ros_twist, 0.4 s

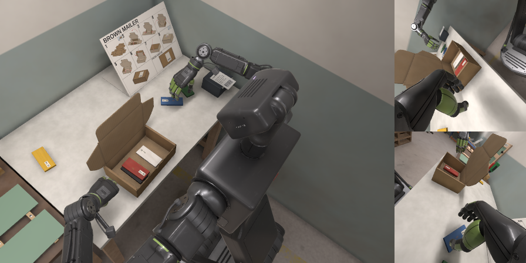R 445 -300 906, 0 2 -100, 21 98 2, 61, tips 15 9 125, 21 85 125, 4 85 125, -13 85 122, -27 87 109. L 352 264 909, 33 1 -94, -1 100 1, 30, tips 15 -24 124, 21 -69 125, 4 -69 126, -13 -70 122, -28 -72 109. Base. Camera -14 417 1883, 24 -50 -83, -80 -59 13

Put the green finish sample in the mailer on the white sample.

right_twist: {linear: {x: 0.103, y: -0.197, z: -0.004}, angular: {x: 0.01, y: 0.01, z: -0.13}}
right_gripper: {position: 0.061}
right_thumb: {thumb_x: 0.000, thumb_y: 0.000, thumb_z: 0.000}
right_index: {index_x: 0.000, index_y: 0.000, index_z: 0.000}
right_middle: {middle_x: 0.000, middle_y: 0.000, middle_z: 0.000}
right_ring: {ring_x: 0.000, ring_y: 0.000, ring_z: 0.000}
right_little: {little_x: 0.000, little_y: 0.000, little_z: 0.000}
left_twist: {linear: {x: 0.000, y: -0.001, z: 0.000}, angular: {x: 0.00, y: 0.00, z: 0.00}}
left_gripper: {position: 0.030}
left_thumb: {thumb_x: 0.000, thumb_y: 0.000, thumb_z: 0.000}
left_index: {index_x: 0.000, index_y: 0.000, index_z: 0.000}
left_middle: {middle_x: 0.000, middle_y: 0.000, middle_z: 0.000}
left_ring: {ring_x: 0.000, ring_y: 0.000, ring_z: 0.000}
left_little: {little_x: 0.000, little_y: 0.000, little_z: 0.000}
cmd_vel: {linear: {x: 0.000, y: 0.000}, angular: {z: 0.000}}
